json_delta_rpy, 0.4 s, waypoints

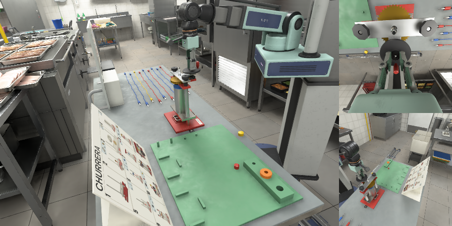R 494 327 279, 0 0 -100, 50 -87 0, 20. Base. Camera 372 1265 568, 22 -84 -49, -97 -20 -9

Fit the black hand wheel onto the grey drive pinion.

{"arm": {"position": {"x": 0.0, "y": 0.0, "z": -8.1}, "grip": 0.00}}
